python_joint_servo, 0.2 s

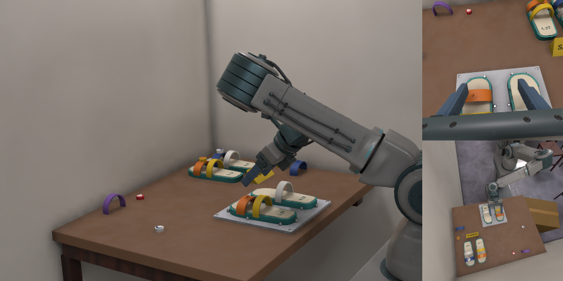R joints -13 62 -71 115 115 71 71, 576 -277 95, 67 -1 -74, -2 -100 0, 83. Torso joints 486. Base. Camera -275 1163 665, 54 -79 -27, -83 -55 -5
arm.servo_j([-0.234, 1.074, -1.244, 2.003, 2.005, 1.233, 1.233])
arm.gripper.move(0.083)
torso.move(0.486)
base.move(0.000, 0.000, 0.000)

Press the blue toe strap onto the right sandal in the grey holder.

arm.servo_j([-0.099, 1.099, -1.232, 1.895, 1.989, 1.271, 1.246])
base.move(0.000, 0.000, -0.001)
